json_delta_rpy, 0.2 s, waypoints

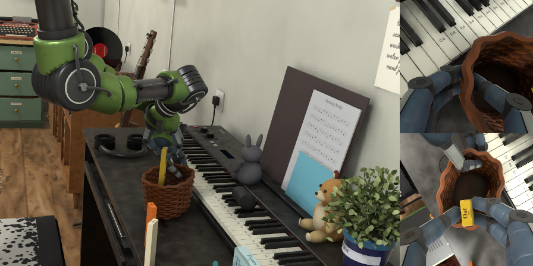R 430 97 137, 22 34 -91, 91 -42 6, 10, tips 0 -13 144, 12 14 146, -12 13 146. L 511 181 38, 39 -52 -76, -70 -71 12, 0, tips 0 10 145, 12 -5 146, -12 -6 147. Camera 36 -1193 603, 34 90 -29, 94 -33 10

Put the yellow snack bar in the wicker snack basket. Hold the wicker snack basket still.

{"right": {"position": {"x": 0.2, "y": 0.3, "z": -56.4}, "rotation": {"roll": 0.3, "pitch": -0.3, "yaw": 0.0}, "grip": 0.00, "thumb": {"thumb_x": 0.0, "thumb_y": 6.7, "thumb_z": -2.5}, "index": {"index_x": 0.0, "index_y": -5.4, "index_z": -1.9}, "middle": {"middle_x": 0.0, "middle_y": -5.8, "middle_z": -1.9}}, "left": {"position": {"x": 0.0, "y": -0.4, "z": 0.2}, "thumb": {"thumb_x": 0.0, "thumb_y": -6.9, "thumb_z": -3.1}, "index": {"index_x": 0.0, "index_y": 5.1, "index_z": -2.2}, "middle": {"middle_x": 0.0, "middle_y": 7.3, "middle_z": -3.1}}}
